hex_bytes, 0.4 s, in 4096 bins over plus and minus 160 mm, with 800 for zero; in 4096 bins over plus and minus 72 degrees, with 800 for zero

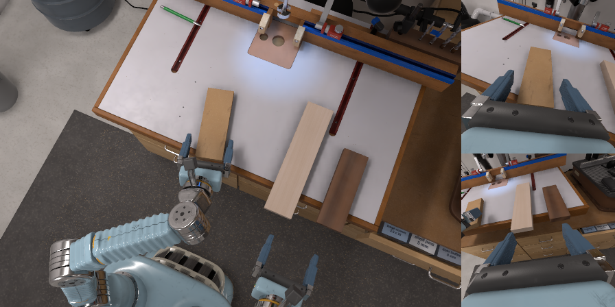R 116 875 2, 36 47 81, 91 0 -41, 94. L -71 913 262, 15 41 90, 99 0 -16, 94. Camera 1952, -2 97 25, 100 2 0

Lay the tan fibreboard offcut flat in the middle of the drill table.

8008008008008008000007B180B89C800800800000
